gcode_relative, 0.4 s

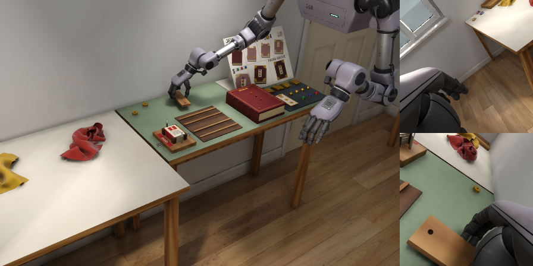R 385 -517 36, 1 0 -100, 98 -18 1, 42, tips 15 17 124, 23 74 125, 5 74 125, -11 40 62, -27 38 57. L 369 290 271, 0 0 -100, -100 0 0, 96, tips 15 12 123, 26 -105 124, 5 -106 125, -16 -106 122, -40 -102 103. Base. Camera 1403 1007 1039, -50 -67 -55, -81 58 4

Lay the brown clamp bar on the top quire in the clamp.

T1 G91 G1 X51.8 Y66.3 Z24.2 A0.1 B0.0 C2.6 S27.6
T1 M100 (ring) 0.0 0.0 -2.3
T1 M100 (little) -0.1 0.5 -2.7
